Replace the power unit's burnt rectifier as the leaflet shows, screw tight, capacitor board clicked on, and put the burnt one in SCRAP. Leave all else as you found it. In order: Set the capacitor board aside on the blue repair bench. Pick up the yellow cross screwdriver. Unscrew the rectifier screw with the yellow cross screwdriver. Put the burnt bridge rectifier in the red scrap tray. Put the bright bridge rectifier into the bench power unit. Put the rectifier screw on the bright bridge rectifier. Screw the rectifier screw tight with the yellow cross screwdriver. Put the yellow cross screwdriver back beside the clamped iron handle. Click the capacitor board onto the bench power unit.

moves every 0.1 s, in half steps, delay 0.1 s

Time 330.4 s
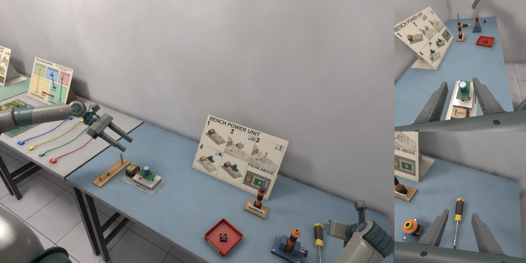C535 R635692378520577561595500469054e554661289 L432681470580557483479501402059e301644444

hold
hold
hold
hold
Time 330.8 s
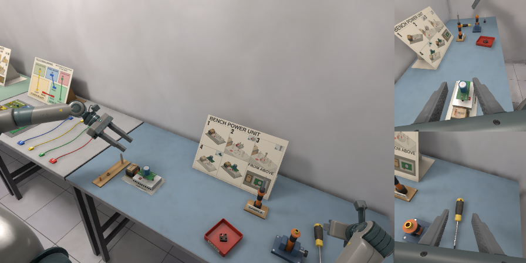C535 R635691378520577561595500469054e554661289 L432681470580557483479501402059e301644444

done
